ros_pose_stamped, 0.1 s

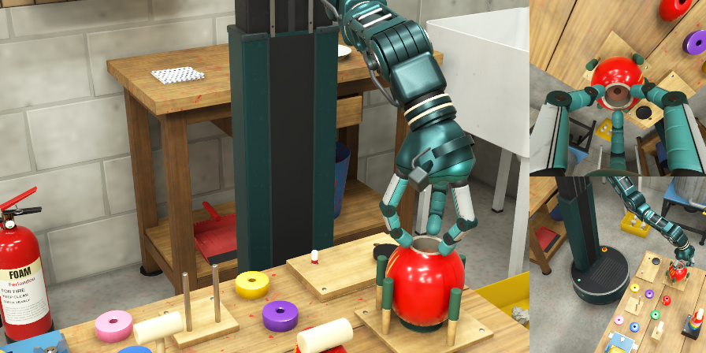R 671 -105 145, 0 0 -100, -97 -26 0, 44, tips 0 -30 152, 26 15 152, -26 15 152. Base. Camera 1359 -576 604, -86 30 -42, 34 94 -2
pose: {position: {x: 0.6712, y: -0.1054, z: 0.1450}, orientation: {x: 0.794, y: -0.608, z: 0.001, w: 0.002}}
gripper: {position: 0.0439}
thumb: {thumb_x: 0.0000, thumb_y: -0.0301, thumb_z: 0.1523}
index: {index_x: 0.0260, index_y: 0.0150, index_z: 0.1524}
middle: {middle_x: -0.0265, middle_y: 0.0153, middle_z: 0.1520}
base: {forward: 0.0000, left: 0.0000, turn_left: 0.000}

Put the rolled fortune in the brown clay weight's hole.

pose: {position: {x: 0.6713, y: -0.1054, z: 0.1489}, orientation: {x: 0.794, y: -0.608, z: 0.001, w: 0.002}}
gripper: {position: 0.0395}
thumb: {thumb_x: 0.0000, thumb_y: -0.0251, thumb_z: 0.1523}
index: {index_x: 0.0220, index_y: 0.0130, index_z: 0.1524}
middle: {middle_x: -0.0235, middle_y: 0.0133, middle_z: 0.1520}
base: {forward: -0.0001, left: 0.0000, turn_left: 0.000}
